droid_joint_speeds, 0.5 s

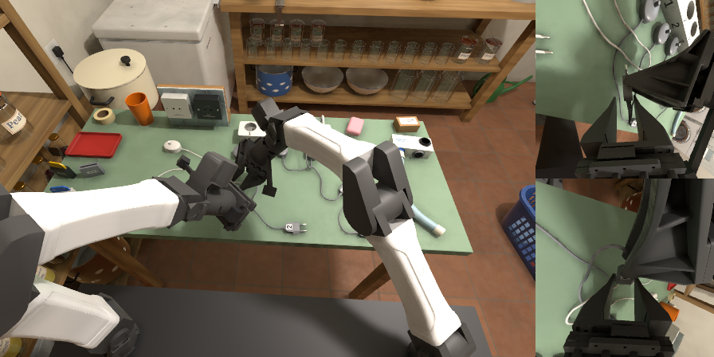R joints 35 56 53 49 53 43, 420 111 892, -11 66 -74, 4 75 66, 34. L joints 34 -1 135 12 85 -99, 390 112 900, 42 -39 -82, 58 -58 57, 29. Camera 26 4 1496, 57 3 -82, 6 -100 0

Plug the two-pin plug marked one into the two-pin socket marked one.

[0.00, 0.00, 0.00, 0.00, 0.00, 0.00, 0.68, -0.04, 0.02, -0.06, 0.03, -0.02, -0.06, 0.61]
